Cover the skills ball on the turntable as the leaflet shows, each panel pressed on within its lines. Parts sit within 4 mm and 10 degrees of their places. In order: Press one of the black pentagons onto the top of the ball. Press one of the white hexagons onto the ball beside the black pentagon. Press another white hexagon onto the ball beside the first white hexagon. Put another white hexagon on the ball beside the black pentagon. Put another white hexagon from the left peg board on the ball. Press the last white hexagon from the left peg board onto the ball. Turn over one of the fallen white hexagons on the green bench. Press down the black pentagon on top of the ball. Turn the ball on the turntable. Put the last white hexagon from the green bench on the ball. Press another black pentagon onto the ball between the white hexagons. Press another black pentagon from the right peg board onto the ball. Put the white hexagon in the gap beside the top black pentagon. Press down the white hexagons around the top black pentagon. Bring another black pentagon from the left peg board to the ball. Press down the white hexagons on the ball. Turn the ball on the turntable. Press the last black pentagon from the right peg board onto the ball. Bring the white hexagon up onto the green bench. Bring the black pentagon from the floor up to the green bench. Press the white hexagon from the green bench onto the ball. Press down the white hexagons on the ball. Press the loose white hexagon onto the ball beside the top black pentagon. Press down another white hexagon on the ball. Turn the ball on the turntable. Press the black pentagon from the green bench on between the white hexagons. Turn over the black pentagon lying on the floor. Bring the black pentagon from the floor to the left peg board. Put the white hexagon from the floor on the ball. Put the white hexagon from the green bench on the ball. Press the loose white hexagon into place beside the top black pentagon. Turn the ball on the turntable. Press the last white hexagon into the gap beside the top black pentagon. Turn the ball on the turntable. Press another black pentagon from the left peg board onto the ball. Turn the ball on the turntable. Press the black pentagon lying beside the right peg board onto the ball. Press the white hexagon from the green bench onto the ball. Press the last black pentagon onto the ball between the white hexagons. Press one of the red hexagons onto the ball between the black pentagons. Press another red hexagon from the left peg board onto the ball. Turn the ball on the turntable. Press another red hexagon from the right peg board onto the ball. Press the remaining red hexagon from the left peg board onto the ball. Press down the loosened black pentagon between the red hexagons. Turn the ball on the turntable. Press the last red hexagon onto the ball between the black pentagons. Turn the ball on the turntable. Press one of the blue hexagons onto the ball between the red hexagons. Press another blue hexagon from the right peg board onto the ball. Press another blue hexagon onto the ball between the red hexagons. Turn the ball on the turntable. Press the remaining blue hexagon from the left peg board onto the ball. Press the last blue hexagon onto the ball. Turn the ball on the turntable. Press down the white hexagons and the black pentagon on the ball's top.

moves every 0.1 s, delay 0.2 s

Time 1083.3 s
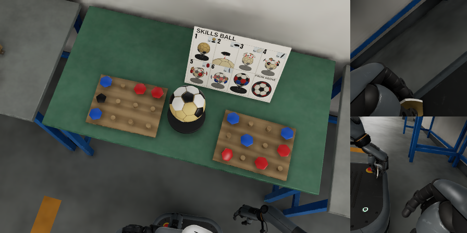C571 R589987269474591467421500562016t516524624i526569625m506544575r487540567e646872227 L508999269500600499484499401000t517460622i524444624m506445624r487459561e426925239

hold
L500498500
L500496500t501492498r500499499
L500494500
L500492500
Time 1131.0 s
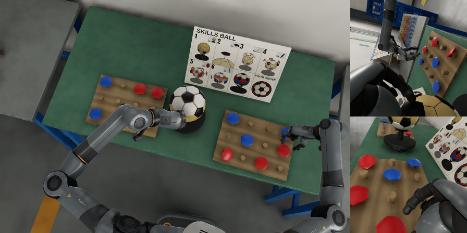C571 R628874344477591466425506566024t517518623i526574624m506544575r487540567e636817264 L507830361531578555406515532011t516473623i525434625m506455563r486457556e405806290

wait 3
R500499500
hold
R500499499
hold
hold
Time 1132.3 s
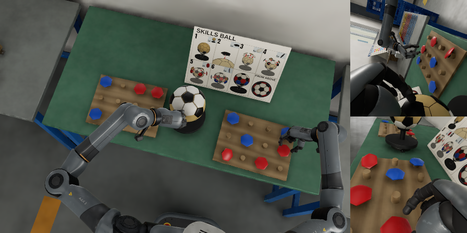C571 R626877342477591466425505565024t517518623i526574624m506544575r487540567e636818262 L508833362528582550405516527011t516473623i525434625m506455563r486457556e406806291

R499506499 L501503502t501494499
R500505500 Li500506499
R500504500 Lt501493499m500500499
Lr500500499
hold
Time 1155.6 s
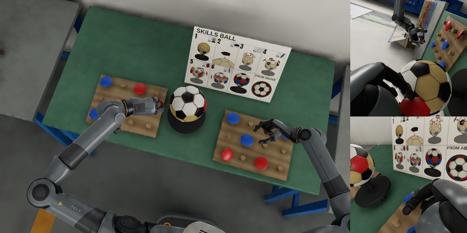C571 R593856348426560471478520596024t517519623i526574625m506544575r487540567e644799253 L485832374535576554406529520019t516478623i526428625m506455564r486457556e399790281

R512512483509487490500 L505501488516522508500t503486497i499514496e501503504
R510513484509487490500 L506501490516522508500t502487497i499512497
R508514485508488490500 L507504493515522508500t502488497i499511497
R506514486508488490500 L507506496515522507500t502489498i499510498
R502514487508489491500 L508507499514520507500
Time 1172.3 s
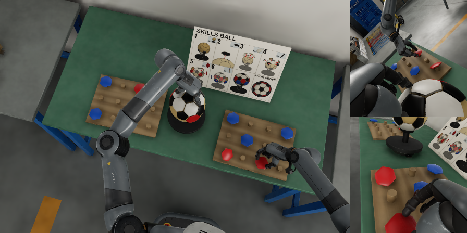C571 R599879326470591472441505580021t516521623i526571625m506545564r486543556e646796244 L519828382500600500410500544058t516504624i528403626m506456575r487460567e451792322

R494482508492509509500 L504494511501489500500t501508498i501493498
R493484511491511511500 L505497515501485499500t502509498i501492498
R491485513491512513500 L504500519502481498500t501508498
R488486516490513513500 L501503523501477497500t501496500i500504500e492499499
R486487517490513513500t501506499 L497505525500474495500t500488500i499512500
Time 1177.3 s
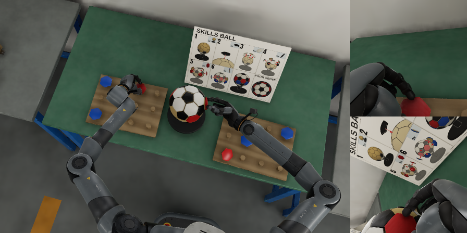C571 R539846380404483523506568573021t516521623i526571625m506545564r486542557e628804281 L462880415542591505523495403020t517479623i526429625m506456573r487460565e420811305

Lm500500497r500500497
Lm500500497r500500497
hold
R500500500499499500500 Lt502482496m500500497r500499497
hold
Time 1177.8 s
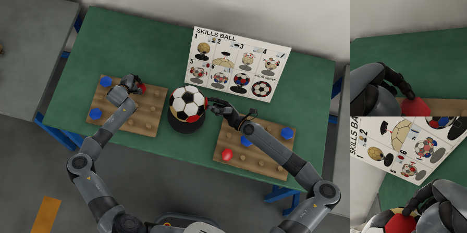C571 R539846380404483523506568573021t516521623i526571625m506545564r486543557e628804281 L462880415542591505523495403020t516479623i526429625m506456568r487460560e420811305

R500500501500499499500 Li499516496m500500497
R499501501 Lm500499498r500499499
R497501501
R497501500
R497501500
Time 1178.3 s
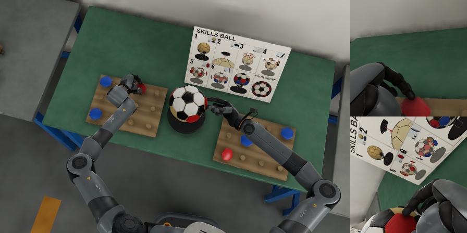C571 R539846380404484522505568573021t516521623i526571625m506545564r486543557e628804281 L462880415542591505523495403020t516479623i526429625m506455564r487458557e420811305

R497501501 Lt502484497i499515496m500500499r500499499
hold
R499500500
R499500500 Lt502485497i499514497
Lt502486497i499513497
hold
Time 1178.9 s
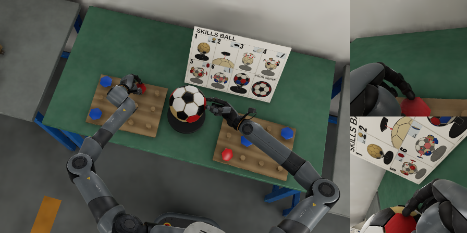C571 R538847380404484522505568573021t516521623i526571625m506545564r486543557e628804282 L462880415542591505523495403020t516479623i526429625m506455563r486457556e420811305

Lt501488498i499512497
Rt502506499i500494499m500499501r500499501 Lt501489498i499511497
R500500500 Li499510498
R501500500 Lt501490498
Rt501506499 Lt501489498
R500499501t501505499 Lt501490498
R499499501499499499500
R499500501m500500501
R499501501500500500500
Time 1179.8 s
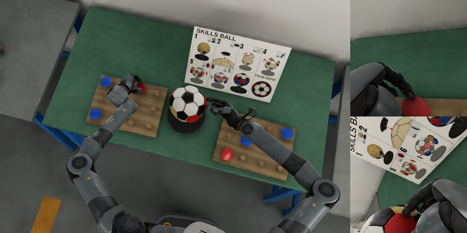C571 R538846380404484522505568573020t516521623i526571625m506544565r487542557e628804282 L462880415542591505523495403020t516479623i526429625m506455563r486457556e420811305

R498501500
hold
hold
R499500501499498496500t501506499m500500499
R499499501499495493500i500495499
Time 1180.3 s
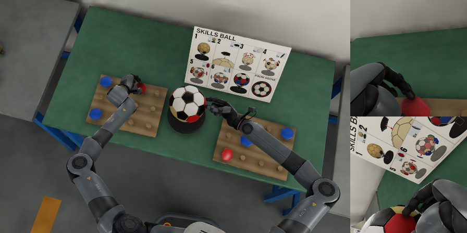C571 R538846380404485521505569573021t517520623i526571625m506544565r487542557e628803282 L462880415542591505523495403020t516479623i526429625m506455563r486457556e420811305

R499498502499494491500t501505500i500496499m500500501r500500501
R499498502498495491500t501504500i500497499r500500502
R499499501499497494500m500500502r500499502
Rt500503500i500498500m500500502r500499502
Rt500502500i500498500m500500503r500499502
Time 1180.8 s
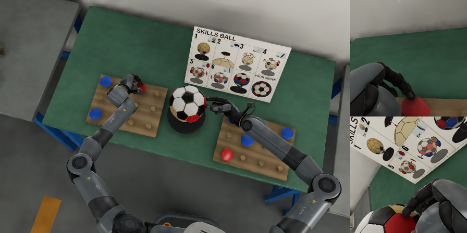C571 R538846380401496514508569572021t517520624i526570625m506544566r487542558e626795286 L462880415542591505523495403020t516479623i526429625m506455563r486457556e420811305

Ri500499500r500500502
Rm500500503r500500502
Rt500501500r500500503
R498501501t500500499i500501500m500500504r500499504
Rt500499500i500502500m500500504r500499504
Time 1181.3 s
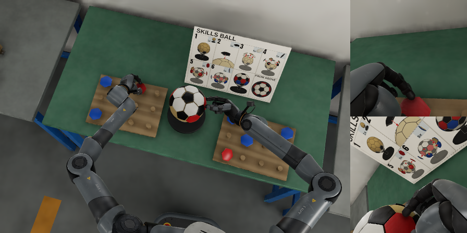C571 R538846380401498513508569572021t517520624i526571625m506544570r487541562e626794286 L462880415542591505523495403020t516479623i526429625m506455563r486457556e420811305

Ri500503500m500500504
Rr500500502
Ri500503500r500500501
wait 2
R498500501i500500501
R497500501i500499500
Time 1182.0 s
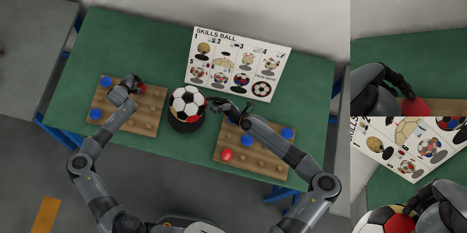C571 R538846380401498513508569572024t517519624i526574625m506544575r487540567e626794286 L462880415542591505523495403020t516479623i526429625m506455563r486457556e420811305

R495500501
R494501501
R493501501t500501500i500499500
hold
R493500500
Rt499502500
hold
Rt499503500
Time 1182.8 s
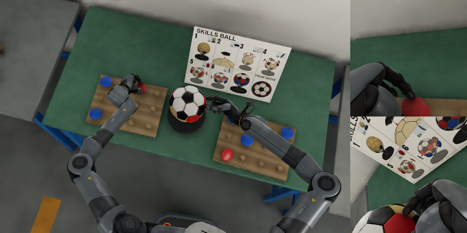C571 R538846381401498513508569572024t517519624i526573625m506544575r487540567e625794286 L462880415542591505523495403020t516479623i526429625m506455563r486457556e420811305

hold
R492501500
hold
Ri500499500
hold
Rt500504499
hold
Rt499504499
R494500500t499504500
R497500500
R499500500t500502500i500498500m500500499r500500499
R500499501t500501500
R502499501 L500503500
R503499500m500500499r500500499
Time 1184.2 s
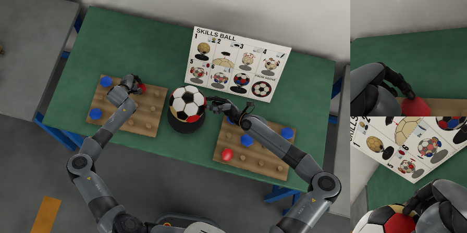C571 R538846380401498513508569572023t517519623i526574625m506544575r487540566e626794286 L462880415542591505523495403020t517479623i526429625m506455563r486457556e420811305

R502500500 L500503500
Ri500501500m500500501r500500501
L501503500
hold
R501500501 L500502500
R502500501 L500501500
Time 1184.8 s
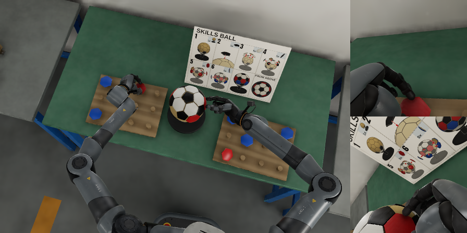C571 R539846380401498513508569572022t517520623i526573625m506544575r487540566e626794286 L462880415542591505524495403020t516479623i526429625m506455563r486457556e420811305

R503500500 L500498500
R504500500 L501493499500501501500e497493500
R505499500 L501488498501502501500t501492499i499508498e495490499
R508498499 L501483496504505502500t502495500i500504499m500500501r500500501
R510497498502498499500 L502480493506509504500t501497500i500503499m500500502r500501502
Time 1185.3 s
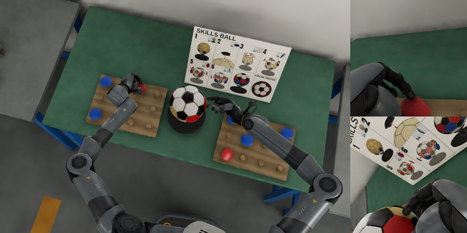C571 R540846381401498513508569572023t517520623i526573625m506544575r487540567e627794285 L462879415541591505523495403020t516479623i526429625m506455563r486457556e420810305

R512499497506495498500 L504481490509513506500m500501503r500501503
R514500497509493498500t500499500i500501500 L505481489511516507500m500501503
R515500495512491497500 L507482487513519508500t501495499i500505499
R514500494515489496500 L508481485514521509500t501493499i499507499m500499500
R513502493518487495500 L509481482514522509500t501491498i499509498m500499498r500500499
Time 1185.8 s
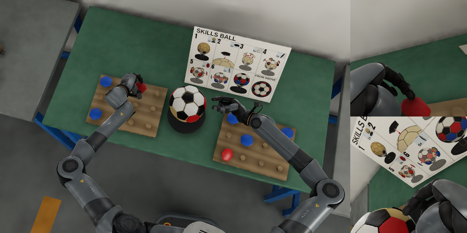C571 R546845379400500507505563577023t517520623i526573625m506544575r487540567e630800281 L463869411534593510504510401020t516479624i526429625m506456566r487458559e413804300

R513503491519486494500 L509481481514521509500t501489498i499510498r500500498
R513503490519485494500 L510482480514521509500t501488497i499511497m500500498r500499498
R512504489520485495500 L511482478514521509500i499512497
R511505487520485495500 L511482478514521509500i499511497
R510505486520485494500 L511484477513521509500r500500499
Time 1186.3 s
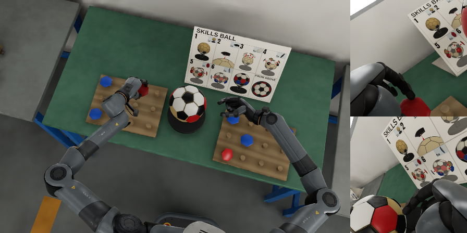C571 R553847374402512484489535593024t517519623i526574625m506544575r487540567e630813276 L468859402524594525462533414020t515478623i526429625m506455565r487458557e406797292

R509506486519486494500 L512483476514521509500
R508507485519486495500 L513484476514521509500
R509507484520485494500 L513485476513522509500t503487498i499513497
R508507484520485494500e499502500 L513485476514522509500t503486498
R507509484519485494500 L513487476514521509500t503486497m500500499
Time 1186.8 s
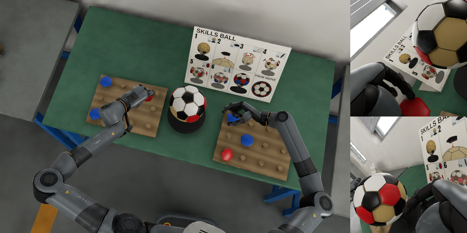C571 R559850366411532466465501594024t517519623i526574625m506544575r487540567e628820274 L474849390521588542426542447020t515479623i526429625m506455564r486457556e402785286

R506509483519485494500 L512489476513521509500
R505509482519485494500 L512489478513521509500t502488497i499511497
R505509482519485494500 L513491479514521510500t502490498i499510497
R504510483519485494500 L513492480514521510500i499510498
R503510483519485494500 L512492481514522509500
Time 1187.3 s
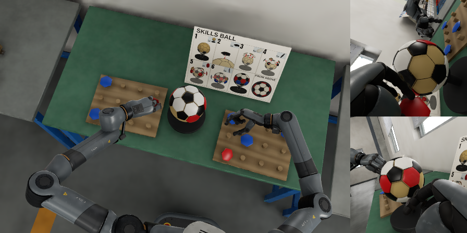C571 R563856356427556460439475575024t517519623i526574625m506544575r487540567e627822273 L481841378525579556407535493019t515478623i526429625m506455563r486457556e401775283

R502511483519485494500 L511493483513522509500t503487498i499513497
R502511484520485494500e504498495 L511495485513521510500
R502512485519485494500 L511496488514521510500t502489498i499511497
R501512485519485494500 L511497490514521509500t502490498
R500512486519486494500 L510499492514521509500t502491498i499509498
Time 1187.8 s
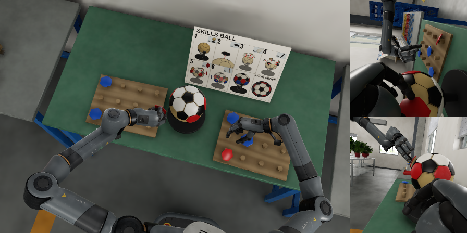C571 R566863347446577467418460542024t517519623i526574625m506544575r487540567e629823271 L488836367536568564408513538019t516478624i526429625m506455563r486457556e402772282

R499511487519486494500 L510500493514521509500
R498512489518486495500 L509502496513519509500
R498511491516488495500 L508503498511517508500t502490498i499510498
R498510493513490496500 L507504501509514507500t502489498
R498509494510492497500 L506505502507511505500t502492499i500507499e508497511
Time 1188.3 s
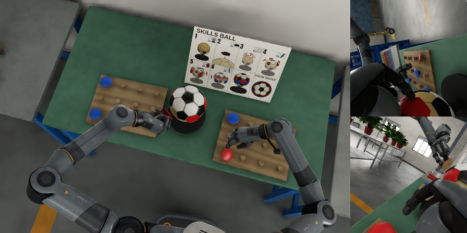C571 R566870341462591485408462503024t517519623i526574625m506544575r487540567e631824267 L494836363551557564430484570020t516479623i526429625m506455563r486457556e404772286

R497509495506495498500 L505505503505508503500t502496499i500504499m500500501r500500501
R498508497503498499500e501499499 L504505504502504502500m500500502r500501502
R499504498 Li500504499m500500503
L501501501i500505499r500501502
R500500500500500500500 L500500500501500500500t501493499i500507498m500500501r500500501
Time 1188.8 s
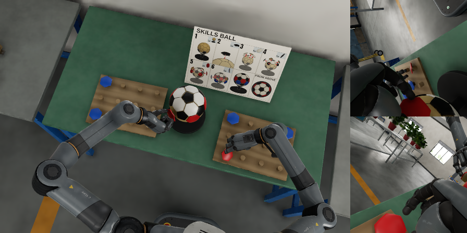C571 R565875338467594497407467486024t517519623i526574625m506544575r487540567e631825265 L497838364558554561446469579020t517479623i526429625m506455564r486457557e408771291

Lm500500499r500499499
Lm500500498
L500501500t501492499
L500505503500499498500
L501509506500498497500
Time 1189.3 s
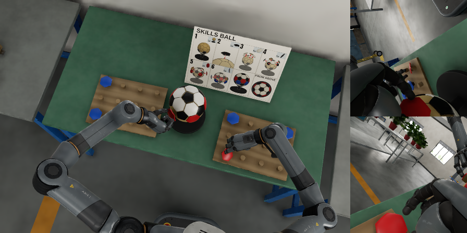C571 R565876338468595497407467485024t517519623i526574625m506544575r487540567e631824265 L498839364558554561446469578020t516479623i526429624m506455565r486457558e408771292

L501510507500497497500
L501509506500497497500
L502506504
L503502502
L502500501501500500500
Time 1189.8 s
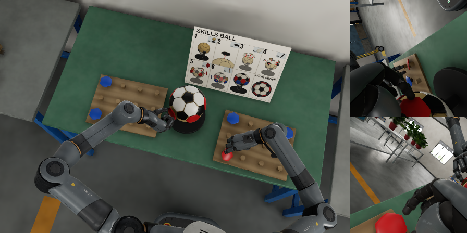C571 R565876338468595497407467485024t517519623i526574625m506544575r487540567e631824265 L498843367558552563442471576020t516479623i526429624m506455564r486457557e408774293

hold
hold
hold
hold
L501500499500499500500
L503500499
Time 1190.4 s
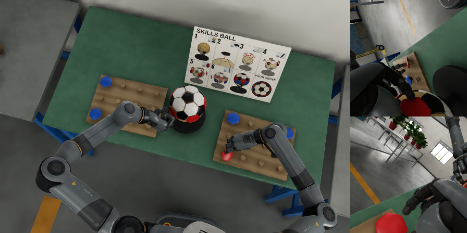C571 R565875338468595497407467485024t517519623i526574625m506544575r487540567e631824265 L499843368558551564442471576020t516479623i526429624m506455564r486457557e408775294

L503500500501499500500
L502500501
L502500501
L502500501
L502500502
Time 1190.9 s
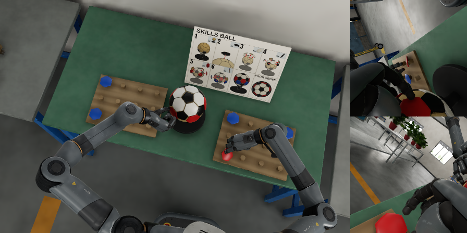C571 R565875338468595497407467485024t517519623i526574625m506544575r487540567e631824265 L500843368557550565441470575020t516479623i526429624m506455564r486457557e408775294

L503500502m500500499r500500499
R500500500 Lt501491499i499508499
L504501502t501489498i499509498
R501500500 Lt501487498i499511498
Lt502485497i499513497
Lt502483496i499514496
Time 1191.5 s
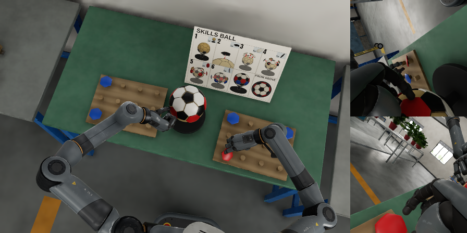C571 R565875338468595497407468485024t517519623i526574625m506544575r487540567e631824265 L500843369557550565441470575020t516479624i526429624m506455563r486457557e409775295

Lt502482496i499516496
R501501500 Lt502483496i499515496
L502500501
L501500500i499514496
L500500499
L499499499
R499500501 L498499499499501500500
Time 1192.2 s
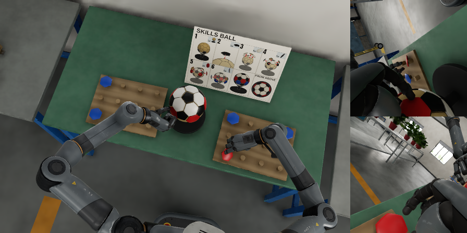C571 R565875338468595497407467485024t517519623i526574625m506544575r487540567e631824265 L500843368557550565441471575020t516479624i526430624m506455563r486457556e409775294

Lt502487497i499512497
R500500500 L500499501t502492499i499507499
L501500501t502494499i500505499
L501500501m500500501
L501500501r500500501
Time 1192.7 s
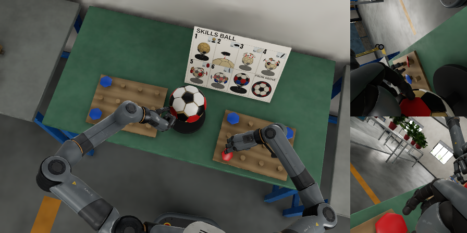C571 R565876338468595497407467486024t517519623i526574625m506544575r487540567e631825265 L500843369558551564441471576020t516479623i526429625m506455563r486457556e409775294

hold
L501500500
Lt501493499i499507499
Lr500500499
Lt501492499
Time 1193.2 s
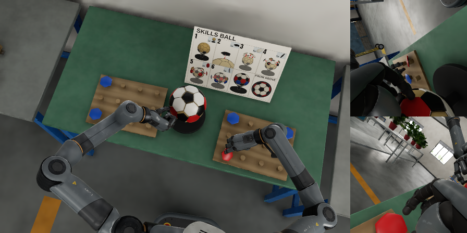C571 R565876338468595497407467485024t517519623i526574625m506544575r487540567e631825265 L500843369557551564441471575020t516479623i526429625m506455564r486457557e409775295

Lm500500499
L501500501
Lt501494499i500505499
Lm500500501r500500501
R501500500 Lt501493499i499506499
Lt501492498i499507498
Rt500503500i500497500 Lt501491498i499508498
R498499499502500499500t500508500i499491500 Lt501490498i499509498m500500499r500500499
R496498499505499498500t500512500i499488500 Lt502486498i499512497
R494498498509498497500t500508500i499494500 Lt502483497i499515496
R492497497513498496500t500501500i500498499m500500499r500500499
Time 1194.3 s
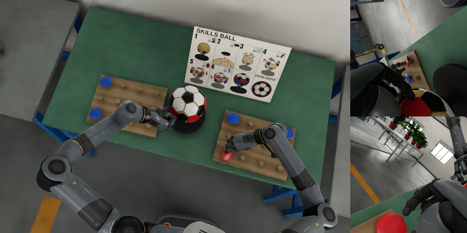C571 R565875338468595498406468485020t517522623i526571625m506544575r487540567e632824264 L500843369557551564441471576020t516479623i526429625m506455564r486457557e409775295

R489495497517497494500t500499500i500497500m500499500r500500501 Lt502485496
R486494497520497492500t500503500r500500501 L502500500500501501500t502486497i499513497
R481493496523496492500m500500501r500500501 L501500500t501488497i499511497
R477491495525496491500t500501500i500498499r500500499 Lt501488498
R475490495526496491500t500501500i500498499m500500499 Lt501489498i499510498
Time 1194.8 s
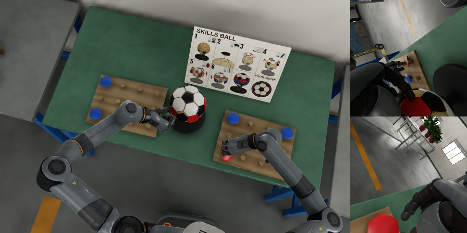C571 R560873337478595522405484474008t517528623i525562625m506543575r487540567e635822259 L500843369557551564441471576020t516479623i526429625m506455563r486457556e409775295

R473489496526495491500t500501500i500500499m500500499 Li499511498
R472489496525496492500i500501500 Li499509498
R472489497525496492500i500501501m500500501 Lt501491498i499508498
R472489499525496492500
R472490500524496492500 Lt501493499i499506499
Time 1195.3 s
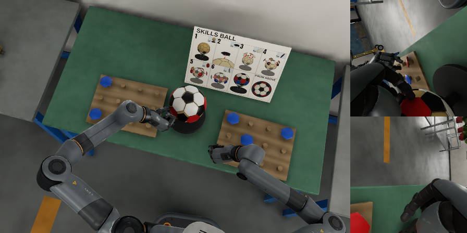C571 R546867336489577563407514466004t517531623i525560624m506544574r487540566e636823255 L500843369557551564442471576020t516479623i526429625m506455563r486457556e409775295

R471490500525496491500 Lt501491498i499508498
R471489502526496491500 Lt501490498
R472488503527496491500 Lt501489498i499509498
R474489505527496491500
R476491507527496491500 Lt501490499i499508498
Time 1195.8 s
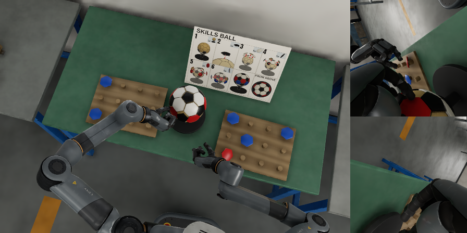C571 R530860337492542590415544472004t517532623i525561625m506544575r487540566e627837256 L500843369557551564442471576020t516479623i526430625m506455563r486457556e409775295

R479492509526496491500 Lt501492499i499506499
R483493509524496491500 Lt501490498i499508498
R487494510521497493500 Li499509498
R490496509517497494500 Lt501495499i500504499
R493497509514497495500 Lt501493499i499505499m500500501r500500501
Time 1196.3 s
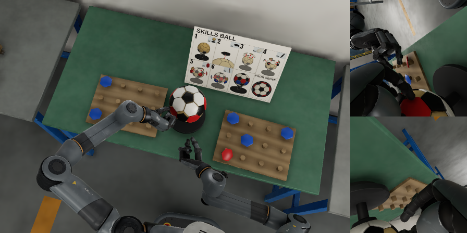C571 R517853342488496599426567493004t517532623i525561625m506544575r487540566e615848256 L500843369557551564442471576020t516479623i526429625m506455563r486457556e409775295

R496497510510498497500 Lt501495499i500504499
R498497510506499498500 Lt501493499i499506499
R499498506 Li500505499
Lt501492499i499506499
R500500500 Lt501490498i499508498
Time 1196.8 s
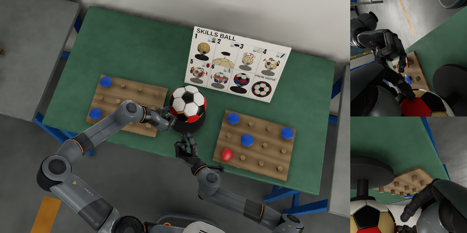C571 R513850347483475595431572507004t517532623i525561625m506544575r487540566e611851256 L500843369557551564442471576020t516479623i526429625m506455564r486457557e409775295

Lt501492499i499506499m500500499r500500499
R500500501501500500500 Lt501493499
R498499504505498496500 Lt501492499i499507499
R496498508508495492500 Lt501490498i499508498
R495498510510494491500 Lt501494499i500505499
R495498511510494491500 Li500504499m500500501r500500501
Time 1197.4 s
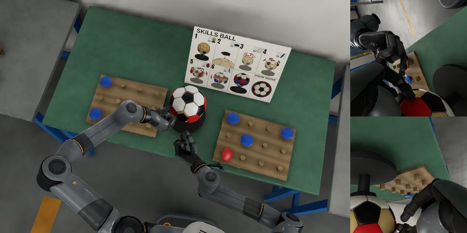C571 R512850348480470593434575509004t517532623i525561625m506544575r487540566e611851257 L500843369557551564442471576020t516479623i526430625m506455563r486457556e409775295

R495498511510494491500 Lt501493499i499505499
R495498511509495491500 Lt501495499i500504499
R497498511506497494500 Lt501494499i500505499m500500501
R500497510 Lt501492499i499506499
R502497508 Lt501490498i499508498
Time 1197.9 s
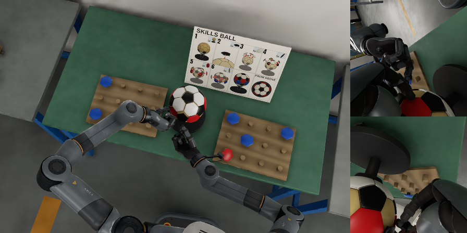C571 R508848354465459584446583517004t517532623i525561625m506544575r487540566e611848263 L500843369557551564442471576020t516479623i526430625m506455564r486457557e409775295

R502498505 Lt501487498i499511497m500500499
R501499503499500501500 Lt501490499i499509498r500500499
R501498502498500501500 Lt501491499i499507499
R501497501497500501500 Lt501490498i499508498
R501497500496500501500
